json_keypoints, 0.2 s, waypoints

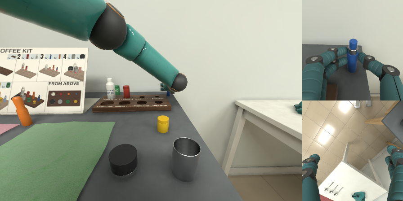R 394 -195 1211, 0 0 -100, 0 100 0, 126, tips 0 -75 146, 12 74 147, -12 74 147. L 723 481 904, 66 68 -33, 72 -70 -1, 17, tips 0 18 145, 12 -17 146, -12 -17 147. Base. Head 46 21. Camera 173 67 1080, 65 67 -35, 72 -70 0
{"right": {"points": [393.5, -195.6, 1331.2, 393.8, -268.5, 1211.1, 393.8, -122.4, 1211.3], "thumb": [0.0, -74.9, 145.6], "index": [11.5, 73.6, 146.7], "middle": [-11.5, 73.6, 146.7]}, "left": {"points": [644.2, 399.8, 944.0, 736.5, 468.0, 904.2, 709.8, 494.1, 904.4], "thumb": [0.0, 17.6, 145.3], "index": [11.5, -17.0, 146.4], "middle": [-11.5, -16.5, 146.8]}, "base": [0.0, 0.0, 0.000], "head": [0.799, 0.360]}

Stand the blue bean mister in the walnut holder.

{"right": {"points": [393.5, -195.7, 1331.1, 393.8, -268.5, 1211.0, 393.8, -122.4, 1211.2]}, "left": {"points": [644.7, 399.4, 952.1, 731.7, 472.7, 912.3, 715.6, 488.5, 912.5], "thumb": [0.0, 12.4, 143.3], "index": [11.5, -12.8, 145.0], "middle": [-11.5, -11.8, 145.1]}}
